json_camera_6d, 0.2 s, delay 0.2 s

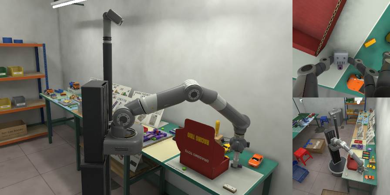R 569 410 1405, 1 95 31, 39 -29 88, 39, tips 0 -34 175, 30 121 160, 0 28 178, -30 122 159. Base. Camera 1558, 3 -97 -24
{"arm": {"position": [0.569, 0.410, 1.405], "rotation": [-0.922, -0.115, 0.370, 0.387, -0.290, 0.875], "gripper": 0.039, "thumb": [0.000, -0.034, 0.175], "index": [0.030, 0.121, 0.160], "middle": [0.000, 0.028, 0.178], "ring": [-0.030, 0.122, 0.159]}, "base": [0.000, 0.000, 0.000]}

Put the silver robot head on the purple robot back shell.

{"arm": {"position": [0.569, 0.400, 1.402], "rotation": [-0.922, -0.115, 0.370, 0.387, -0.290, 0.875], "gripper": 0.023, "thumb": [0.000, -0.015, 0.170], "index": [0.030, 0.108, 0.169], "middle": [0.000, 0.004, 0.169], "ring": [-0.030, 0.109, 0.168]}, "base": [0.000, 0.000, 0.000]}
